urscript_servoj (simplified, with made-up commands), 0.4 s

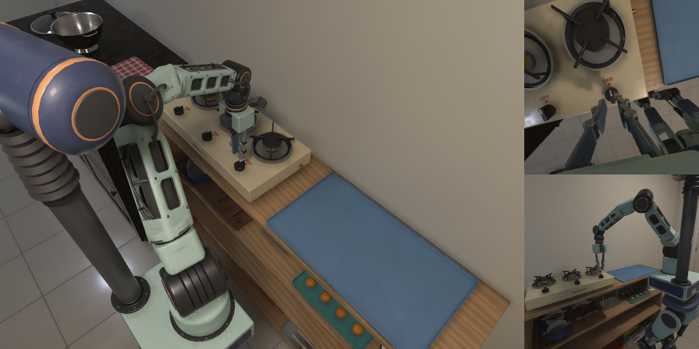R joints -82 40 -58 96 37 65 14, 406 338 164, 0 1 -100, -1 -100 -1, 24. Torso joints 405. Base. Camera -69 -316 980, 43 49 -76, 76 -66 1
servoj([-1.4305, 0.6915, -1.0084, 1.6772, 0.6429, 1.1394, 0.2518])
rq_move(211)
set_torso([0.405])
set_base([0.000, 0.000, 0.0000])

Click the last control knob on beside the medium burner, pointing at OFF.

servoj([-1.4628, 0.6304, -1.0785, 1.5881, 0.5802, 1.2771, 0.2984])
rq_move(116)
